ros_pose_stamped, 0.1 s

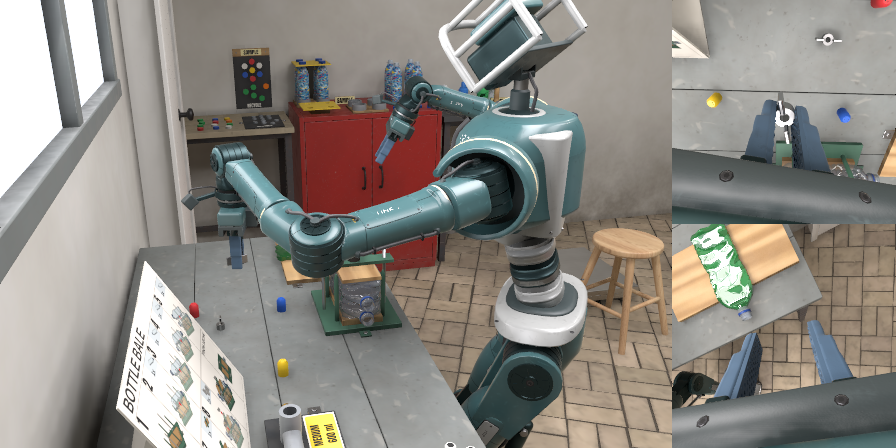R 437 -343 248, 46 16 -88, 35 -94 1, 44. L 515 296 190, 0 1 -100, 38 -92 -1, 16. Base. Camera -145 1319 728, 37 -86 -36, -92 -39 -2
right_pose: {position: {x: 0.4367, y: -0.3427, z: 0.2483}, orientation: {x: -0.953, y: -0.175, z: -0.246, w: 0.037}}
right_gripper: {position: 0.0440}
left_pose: {position: {x: 0.5145, y: 0.2962, z: 0.1904}, orientation: {x: -0.981, y: -0.194, z: -0.002, w: 0.005}}
left_gripper: {position: 0.0157}
base: {forward: 0.0000, left: 0.0000, turn_left: 0.000}

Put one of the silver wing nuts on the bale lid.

right_pose: {position: {x: 0.4374, y: -0.3429, z: 0.2478}, orientation: {x: -0.953, y: -0.175, z: -0.245, w: 0.037}}
left_pose: {position: {x: 0.5151, y: 0.2961, z: 0.1900}, orientation: {x: -0.981, y: -0.194, z: -0.002, w: 0.005}}
left_gripper: {position: 0.0003}
base: {forward: -0.0218, left: 0.0231, turn_left: -0.052}
